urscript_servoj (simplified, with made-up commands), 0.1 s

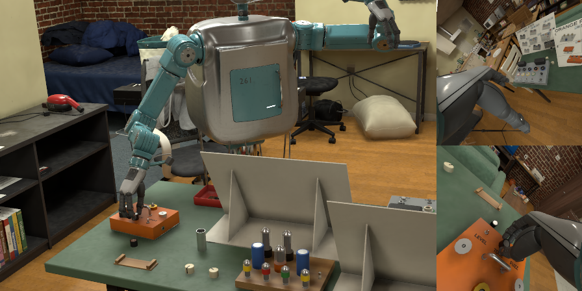R joints -8 33 20 103 8 -74 48, 361 -551 68, 0 0 -100, 56 -83 0, 18, tips 15 29 125, 24 62 125, 6 62 124. L joints 82 58 -28 119 76 -115 45, 415 315 492, 0 0 -100, -100 0 0, 96, tips 15 12 123, 21 -106 124, 4 -106 125. Torso joints 388. Base. Camera 1996 -953 807, -88 37 -31, 41 91 -6
right: servoj([-0.1440, 0.5680, 0.3506, 1.8002, 0.1375, -1.2956, 0.8341])
right: rq_move(207)
right: set_thumb([0.015, 0.029, 0.125])
right: set_index([0.024, 0.062, 0.125])
right: set_middle([0.006, 0.062, 0.124])
left: servoj([1.4258, 1.0129, -0.4967, 2.0806, 1.3247, -2.0129, 0.7783])
left: rq_move(0)
left: set_thumb([0.015, 0.012, 0.123])
left: set_index([0.021, -0.106, 0.124])
left: set_middle([0.004, -0.106, 0.125])
set_torso([0.388])
set_base([0.000, 0.000, 0.0000])

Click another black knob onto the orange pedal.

right: servoj([-0.1408, 0.5725, 0.3583, 1.8198, 0.1407, -1.3240, 0.8366])
right: rq_move(196)
right: set_thumb([0.015, 0.027, 0.125])
right: set_index([0.024, 0.064, 0.125])
right: set_middle([0.006, 0.066, 0.124])
set_base([0.000, 0.000, 0.0001])
